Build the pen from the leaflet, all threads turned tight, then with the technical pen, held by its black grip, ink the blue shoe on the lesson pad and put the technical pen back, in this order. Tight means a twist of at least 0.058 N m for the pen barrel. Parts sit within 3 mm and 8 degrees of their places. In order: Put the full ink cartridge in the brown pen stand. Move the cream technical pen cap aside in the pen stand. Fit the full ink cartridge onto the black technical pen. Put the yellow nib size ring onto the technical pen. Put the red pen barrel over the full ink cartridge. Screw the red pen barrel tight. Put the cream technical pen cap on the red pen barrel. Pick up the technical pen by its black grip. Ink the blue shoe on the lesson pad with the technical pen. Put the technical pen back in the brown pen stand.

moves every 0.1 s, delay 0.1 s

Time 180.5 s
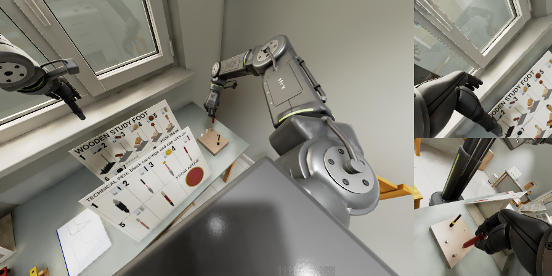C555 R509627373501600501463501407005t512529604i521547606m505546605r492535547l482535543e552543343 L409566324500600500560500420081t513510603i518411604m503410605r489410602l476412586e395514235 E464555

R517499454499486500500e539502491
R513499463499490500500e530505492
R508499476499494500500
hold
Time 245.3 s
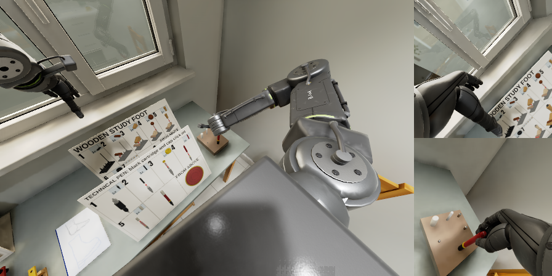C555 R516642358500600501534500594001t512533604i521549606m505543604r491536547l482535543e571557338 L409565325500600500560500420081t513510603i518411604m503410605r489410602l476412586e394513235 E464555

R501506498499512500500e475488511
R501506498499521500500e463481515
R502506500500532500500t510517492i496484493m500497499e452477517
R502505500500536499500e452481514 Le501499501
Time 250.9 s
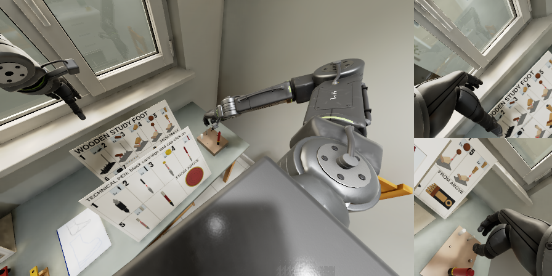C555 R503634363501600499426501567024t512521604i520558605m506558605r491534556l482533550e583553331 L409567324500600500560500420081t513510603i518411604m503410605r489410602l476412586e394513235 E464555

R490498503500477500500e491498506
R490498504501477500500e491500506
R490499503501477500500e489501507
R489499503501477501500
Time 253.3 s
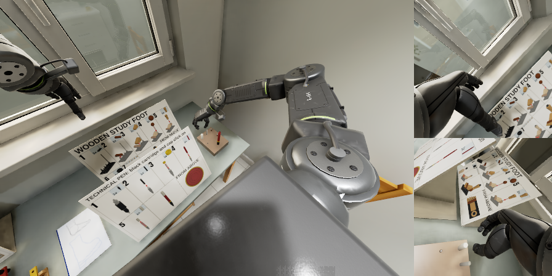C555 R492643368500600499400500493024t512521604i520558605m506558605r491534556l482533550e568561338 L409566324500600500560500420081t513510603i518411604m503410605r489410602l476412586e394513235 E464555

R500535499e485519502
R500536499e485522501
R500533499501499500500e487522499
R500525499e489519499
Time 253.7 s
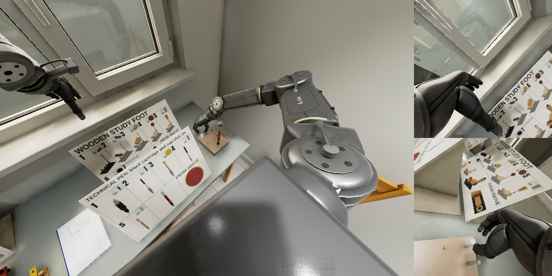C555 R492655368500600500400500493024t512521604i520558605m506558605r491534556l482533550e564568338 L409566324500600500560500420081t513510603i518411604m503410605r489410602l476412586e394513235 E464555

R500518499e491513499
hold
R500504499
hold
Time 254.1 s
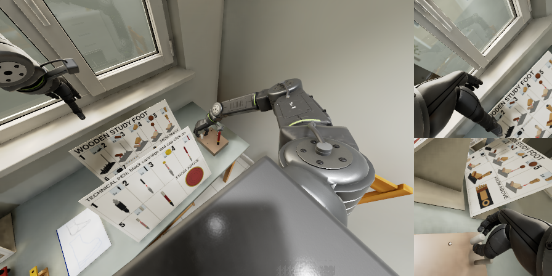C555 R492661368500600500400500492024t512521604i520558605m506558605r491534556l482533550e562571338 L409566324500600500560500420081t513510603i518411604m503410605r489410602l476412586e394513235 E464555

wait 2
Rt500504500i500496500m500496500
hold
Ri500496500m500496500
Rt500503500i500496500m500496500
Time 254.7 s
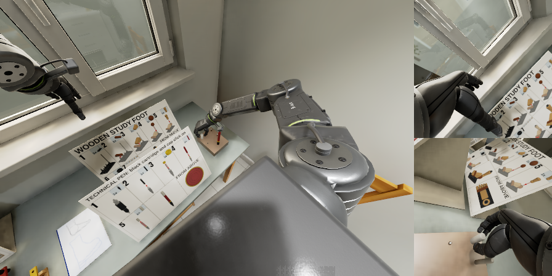C555 R492661368500600500400500492017t512524604i520554605m506554605r491534556l482533550e562571338 L409566324500600500560500420081t513510603i518411604m503410605r489410602l476412586e394513235 E464555

Rt500503500i500496500m500496500
Rt500503500i500495500m500496500
Rt500503500i500495500m500496500
Rt500499500i500498500m500496500
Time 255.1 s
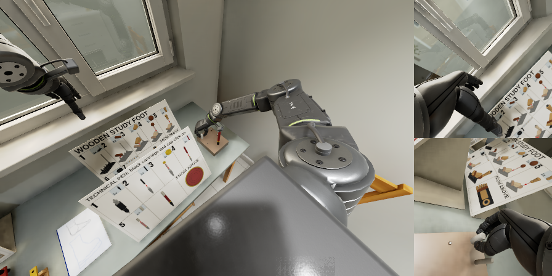C555 R492661368500600500400500492010t512527604i520550605m506549605r491534556l482533550e562571338 L409566324500600500560500420081t513510603i518411604m503410605r489410602l476412586e394513235 E464555

Ri499501500m500495500
Rt500502500i499498500m499500500
Rt501509498i499495499m500499499r500500499l500500499
Rt501514496i499493498m500498498r500500497l500500498
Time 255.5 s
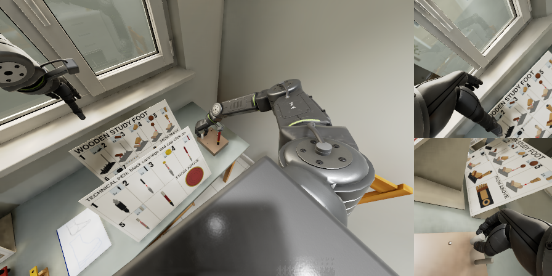C555 R492661368500600500400500492010t512526605i520549606m505547605r491534556l482533550e562571338 L409566324500600500560500420081t513510603i518411604m503410605r489410602l476412586e394513235 E464555

Rt501508498i499496498m500498499
Rt501508498i499495498m500497499l500500498
Rt502509497i499494497m499496498r500500498l501500498
Rt502510497i499493498r500500498
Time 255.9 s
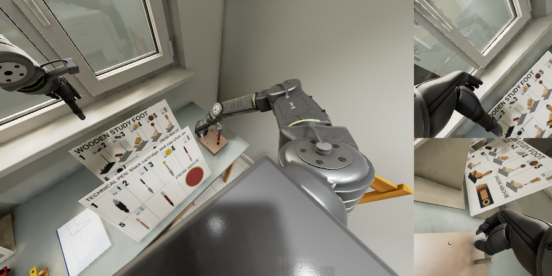C555 R492661368500600500400500492007t512528604i520549606m505547605r491534553l482533547e562571338 L409566324500600500560500420081t513510603i518411604m503410605r489410602l476412586e394513235 E464555

Rr500500498l501500498
Rr500500498l500500498
R500495498t502510497r500500498
R500488498i498492497r500500498l500500498
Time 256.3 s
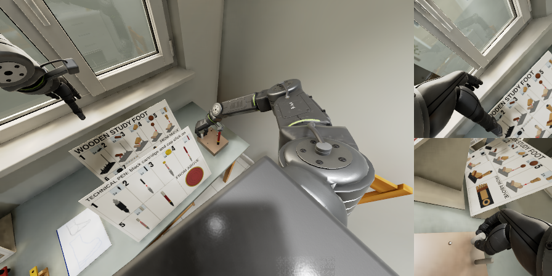C555 R492661368500600500400500492006t512529604i520548606m505547604r492534551l482533545e562571338 L409566324500600500560500420081t513510603i518411604m503410605r489410602l476412586e394513235 E464555

R500477499t502511496r500501498l500501499
R500467499l500501499
R500456499t502512496m500496498r500501498
R500447499t502513496i498491497l500501499
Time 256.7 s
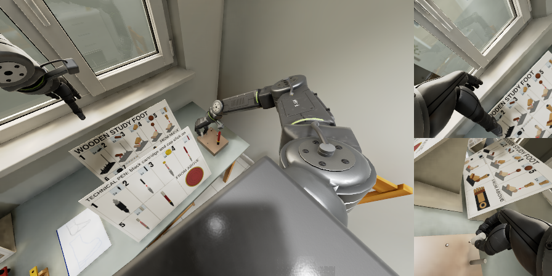C555 R492653368500600501400500492006t512529604i520548606m505547604r492535548l482534544e566565338 L409566324500600500560500420081t513510603i518411604m503410605r489410602l476412586e394513235 E464555

R501442498m500495498r500501499e517470498
R504442496i498491496e517471497
R511453493r500501499
R520469489
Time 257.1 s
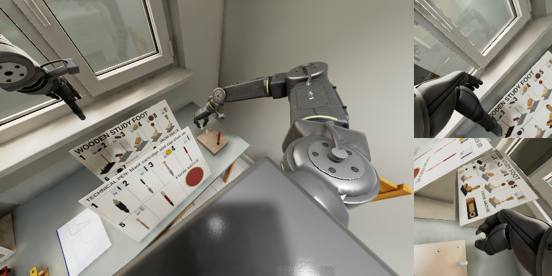C555 R493634367500600501400500493006t512529604i520548606m505546604r492535547l482535543e573554337 L409566324500600500560500420081t513510603i518411604m503410605r489410602l476412586e394514235 E464555

R528485486
R533495484
R535499484
R535500483
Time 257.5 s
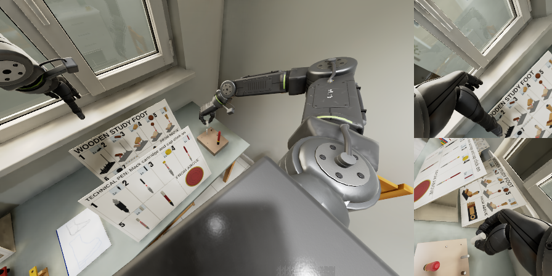C555 R502629363500600501400500493006t512529604i520548605m505546604r492536547l482535543e584553331 L409566324500600500560500420081t513510603i518411604m503410605r489410602l476412586e394513235 E464555

R533500484
R529501486
R521500489
R512500493
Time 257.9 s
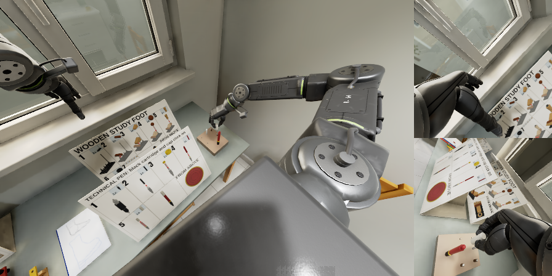C555 R514629359500600501400500493006t512529604i520548605m505546604r492536547l482535543e592553324 L409566324500600500560500420081t513510603i518411604m503410605r489410602l476412586e394513235 E464555

hold
hold
hold
hold
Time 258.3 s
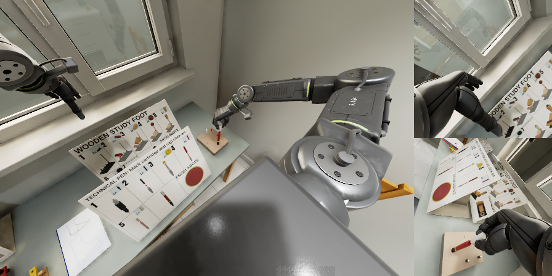C555 R516629358500600501400500492006t512529604i520548605m505546604r492536547l482535543e593553323 L409566324500600500560500420081t513510603i518411604m503410605r489410602l476412586e394513235 E464555

hold
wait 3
R499503500498500501500
R499507500497501502500
R500510500
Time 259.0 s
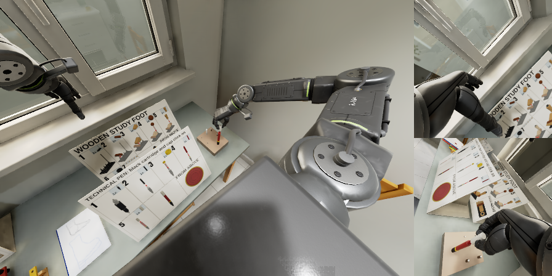C555 R516630358500600499400500492006t512529604i520548605m505546604r492536547l482535543e592553324 L409566324500600500560500420081t513510603i518411604m503410605r489410602l476412586e394513235 E464555

R500509499499500501500
R500508499
R500507498
R500506498
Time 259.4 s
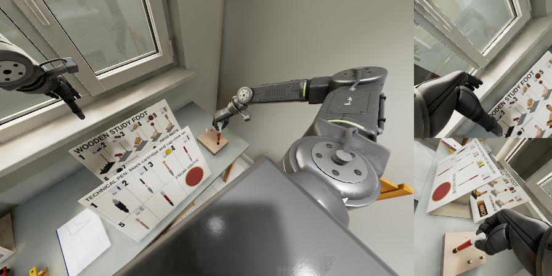C555 R515633358498600498400498493006t512529604i520548605m505546604r492536547l482535543e591554325 L409566324500600500560500420081t513510603i518411604m503410605r489410602l476412586e394513235 E464555

R500505499
R499505499
R500506499
Rt503514495i498490496m500497498
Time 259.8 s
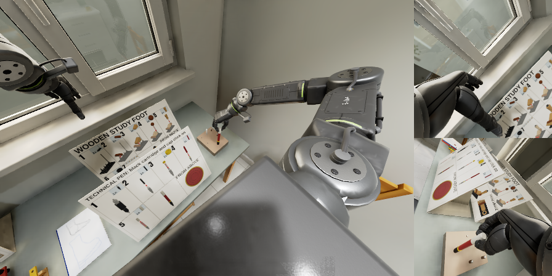C555 R515635358498600498400498493006t512529604i520548605m505546604r492536547l482535543e591554326 L409566324500600500560500420081t513510603i518411604m503410605r489410602l476412586e394513235 E464555

R500505499500500500500
hold
hold
R501501498
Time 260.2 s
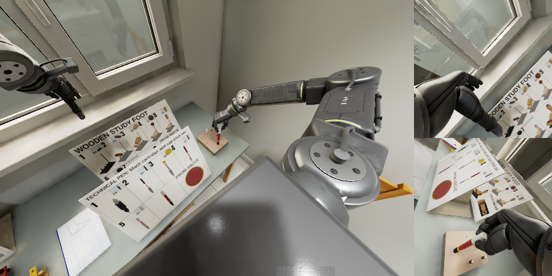C555 R515635359498600498400498493005t512529604i520548605m505546604r492536547l482535543e590554326 L409566325500600500560500420081t513510603i518411604m503410605r489410602l476412586e394513235 E464555

R501499498
R501497498
R500495499
R500494499
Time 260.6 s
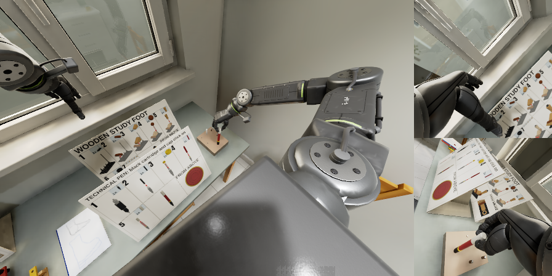C555 R515635358498600498400498493006t512529604i520548605m505546604r492536547l482535543e591554325 L409566324500600500560500420081t513510603i518411604m503410605r489410602l476412586e394513235 E464555

R500494498
hold
R500497498
hold
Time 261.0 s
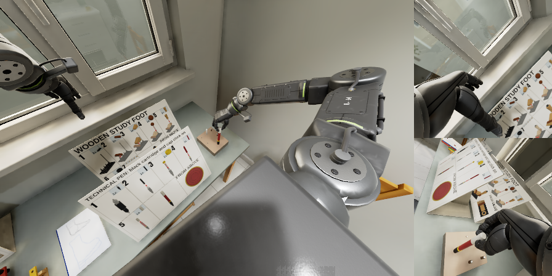C555 R516633358498600498400498493006t512529604i520548605m505546604r492536547l482535543e591554325 L409566324500600500560500420081t513510603i518411604m503410605r489410602l476412586e394513235 E464555

hold
hold
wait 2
R499501499m501497499
R499503499
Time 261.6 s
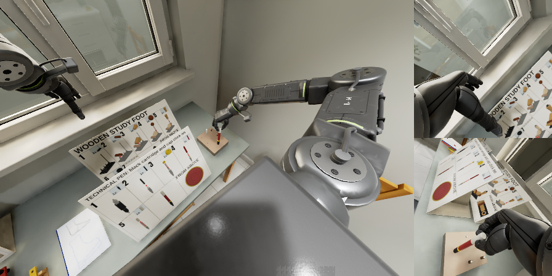C555 R515633358498600498400498493006t512529604i520548605m505546604r492536547l482535543e591554325 L409566324500600500560500420081t513510603i518411604m503410605r489410602l476412586e394513235 E464555

R500504499
R500504498
hold
hold
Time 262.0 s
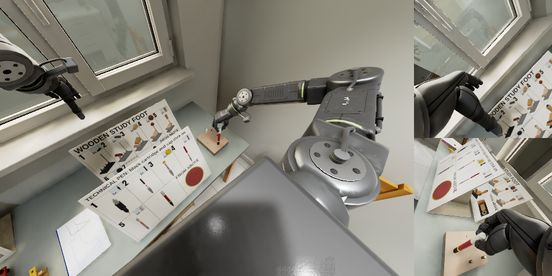C555 R515635358498600498400498493006t512529604i521548605m506547604r492536547l482535543e591554325 L409566324500600500560500420081t513510603i518411604m503410605r489410602l476412586e394513235 E464555

hold
R500500499
hold
Rt503511497i498492498m500498500
Rt501504499i499497499m500499500
Rt500499500i500500499m500501500
Rt500499500i500501500
Rt500498500i500502500m500502500
Rt500498500i500502500m500503500
Rt500494500i500507500m500508500r500499501l500500501
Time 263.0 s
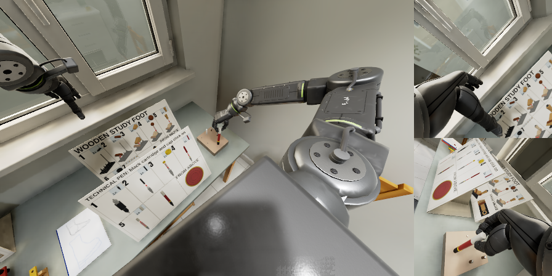C555 R515635358498600498400498493011t512526604i521550605m506549605r492536547l482535543e591554325 L409566324500600500560500420081t513510603i518411604m503410605r489410602l476412586e394513235 E464555

Ri500507500m500508500
Rt501497500i499505500r500500504l500499503
Ri499502500r500499504l501497504
R500498499m499501501r500499506l501498505
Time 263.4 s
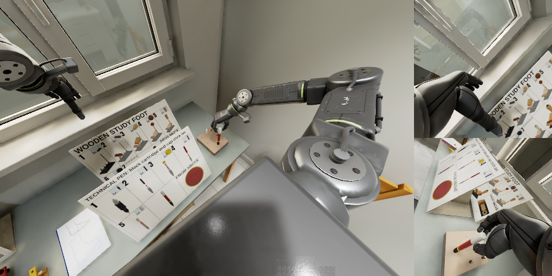C555 R515635358498600498400498493023t512521604i520557605m506557605r492535549l482534545e591554325 L409566324500600500560500420081t513510603i518411604m503410605r489410602l476412586e394513235 E464555

R500491499
R500484499r500500503l500500502
R500478498l500500501
R500478498r500500501l500500501
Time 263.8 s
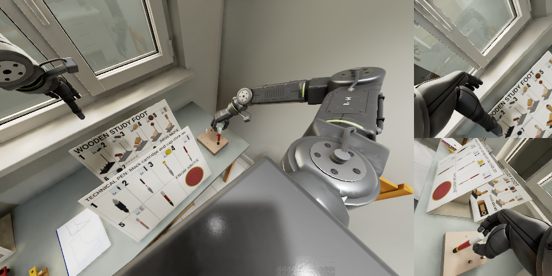C555 R516632358498600498400498493023t513521604i520557605m505557605r492534554l482532549e592553324 L409566324500600500560500420081t513510603i518411604m503410605r489410602l476412586e394513235 E464555

R499485498
hold
hold
R500499499
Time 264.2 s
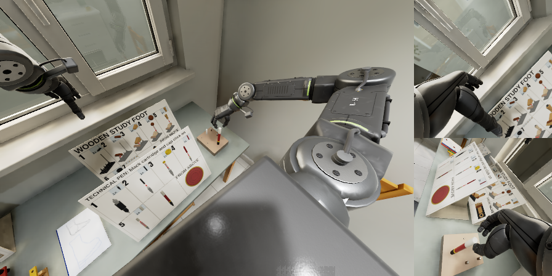C555 R515627358498600498400498493023t513521604i520557605m505557606r492534555l482532550e593553323 L409566324500600500560500420081t513510603i518411604m503410605r489410602l476412586e394513235 E464555

hold
Ri500501500
Rt500496501i500505501m500502500r500499501
Rt500487502i500515502m500510501r500498510l501499503
Rt500476501i499523501m499519502r498510534l500501522
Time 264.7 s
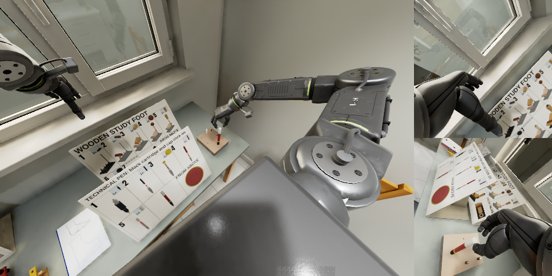C555 R515627358498600498400498493028t513519605i520561606m505559606r492533556l482532550e593553323 L409566324500600500560500420081t513510603i518411604m503410605r489410602l476412586e394513235 E464555

Rt500474498i498523498m499525500r497539545l497521539
Rt500481497i498517497m499520499r497555533l493550533
Rm499514498r500540513l492553512
Rr501522500l497534496
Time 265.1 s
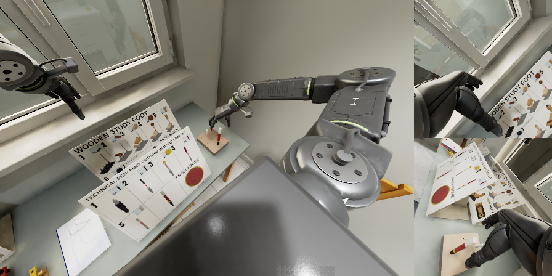C555 R515627358498600498400498493081t513492604i518586605m504585606r489576604l478566593e593553323 L409566324500600500560500420081t513510603i518411604m503410605r489410602l476412586e394513235 E464555

Rr500509498l501510495
Rl501505497
hold
Rr500501500
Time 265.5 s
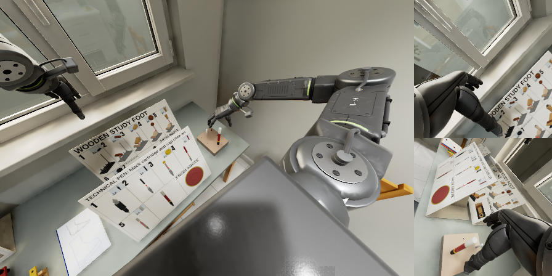C555 R515627358498600498400498493081t513490603i518589604m503590605r489590602l476588586e593553323 L409566324500600500560500420081t513510603i518411604m503410605r489410602l476412586e394513235 E464555

hold
Re500504500 Le499501501
hold
Re501507499 Le499501501
hold
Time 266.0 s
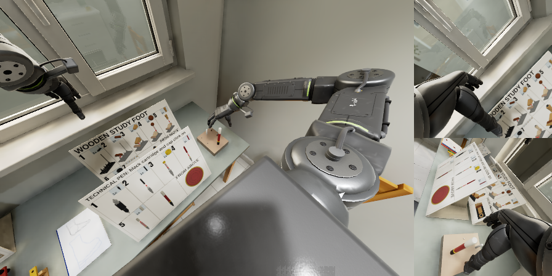C555 R515628358498600498400498493081t512490603i518589604m503590605r489590602l476588585e594554323 L409566324500600500560500420081t513510603i518411604m503410605r489410602l476412586e394514235 E464555

R500499499e500507498
Re500507498
Le502498501
Re500506498
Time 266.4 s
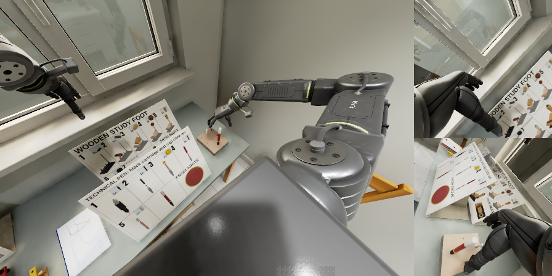C555 R515627358498600498400498493081t512490603i518589604m503590605r489590602l476588585e594556322 L409566324500600500560500420081t513510603i518411604m503410605r489410602l476412586e394513235 E464555

Re501511497 Le501499501
hold
Re502514495
Re501516495
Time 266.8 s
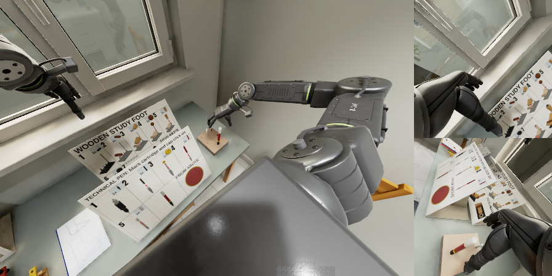C555 R515627358498600497400498493081t512490603i518589604m503590605r489590602l476588585e595558321 L409566324500600500560500420081t513510603i518411604m503410605r489410602l476412586e394513235 E464555

Re502520493
R500499499e501525492
Re500533489
R501500497503498501500t500504501i500491501m500495500r500495500l500496502e501532487
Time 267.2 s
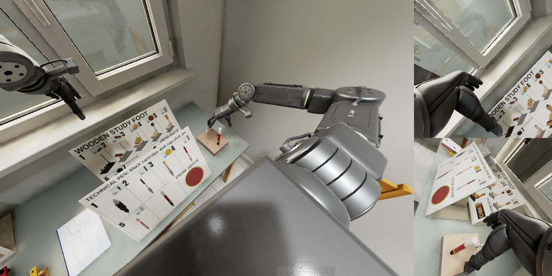C555 R515627358498600497400498493081t512490603i518589604m503590605r489590602l476588585e595567318 L409566324500600500560500420081t513510603i518411604m503410605r489410602l476412586e394513235 E464555

R503501493508495502500t500510501i500485501m500489500r500489500l500492504e506519485
R505501489513492503500t500512501i500486501m500488500r500488500l500492504e512499486
R505502487517490504500t500513500i500488500m500488500r500488500l500494503e514489487
R505502486518489504500t500511500i500488500m500488500r500488500l501492503e514492485
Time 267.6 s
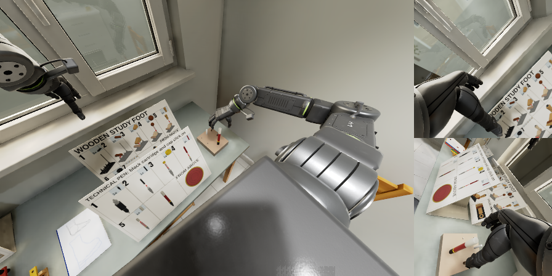C555 R516628356495600507401496486063t513501605i518574605m503578605r489578602l476580589e599569313 L409566324500600500560500420081t513510603i518411604m503410605r489410602l476412586e394513235 E464555

R505503485519489504500t500512500i500495500m500488500r500488500l501489502e513502480
R506503486518489504500t500505500i500495500m500495500r500495500l500492501e513511475
R506504486518489504500t500504500m500495500r500495500l500495500e511516473
R506505488518489504500t500503500l500496500e510518472
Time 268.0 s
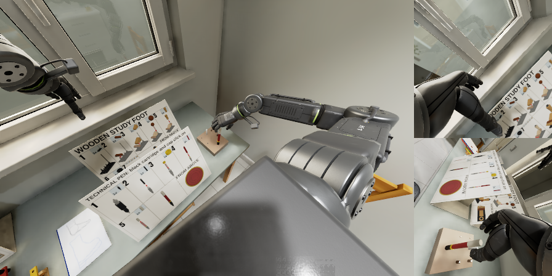C555 R518629353488595528404495472042t513512605i518565605m503567605r489567602l477569592e603572305 L409566324500600500560500420081t513510603i518411604m503410605r489410602l476412586e394513235 E464555

R505505488519489504500t500502500m500499500r500498500e508518471
R505507490518490504500t500507499i500496499m500498499e506516474
R504511490515491503500t500501500i500499500m500499500e504514477
R503520491511493502500i500501500
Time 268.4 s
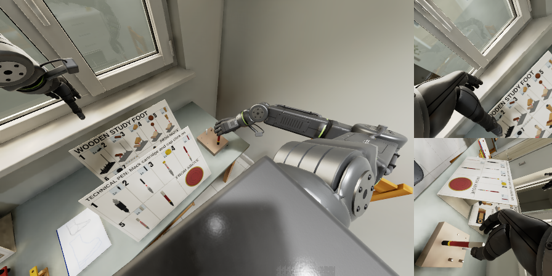C555 R519631350478586546409498460034t513516604i518562605m503564605r489564602l477566592e606577296 L409566324500600500560500420081t513510603i518411604m503410605r489410602l476412586e394513235 E464555

R501533495
R500543499
R499549502
R499547502
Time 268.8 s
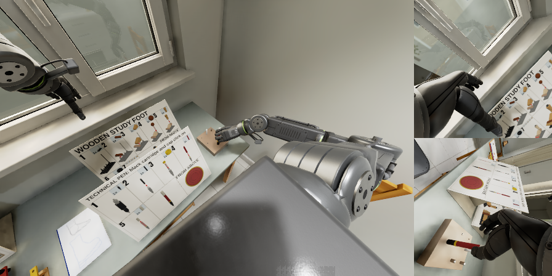C555 R520643349475582551411500455036t512515605i518563605m503564605r489564602l477566592e603584294 L409566325500600500560500420081t513510603i518411604m503410605r489410602l476412586e394513235 E464555

R498540500
R499528499
R499515499
R500506499500500500500
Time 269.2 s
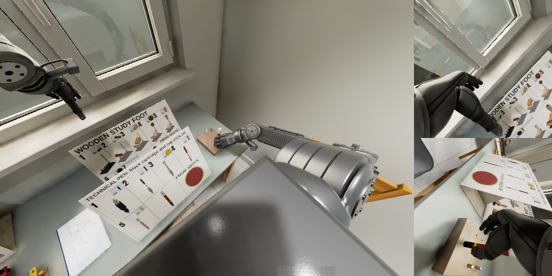C555 R519656350475582550411500455036t512515605i518564605m503564605r489564602l477566592e599591293 L409566324500600500560500420081t513510603i518411604m503410605r489410602l476412586e394513235 E464555

hold
hold
hold
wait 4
R498505502
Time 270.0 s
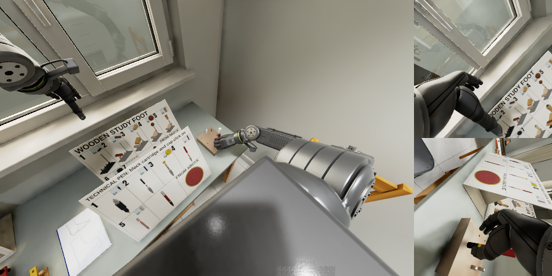C555 R519657350475583550411500455036t512515605i518564605m503564605r489564602l477566592e599592293 L409566324500600500560500420081t513510603i518411604m503410605r489410602l476412586e394513235 E464555

R497512506
R495515509
R495514510
R495508510
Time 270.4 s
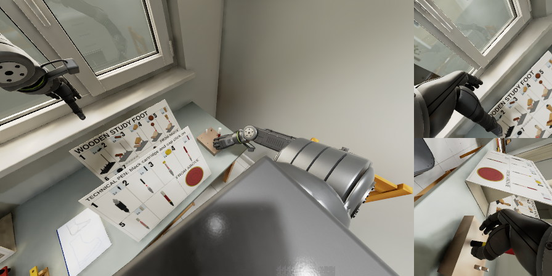C555 R518662353474583550411500455036t512515605i518564605m503564605r489564602l477566592e595596294 L409566324500600500560500420081t513510603i518411604m503410605r489410602l476412586e394513235 E464555

R495504509
R495501508
R496500506
R497500504
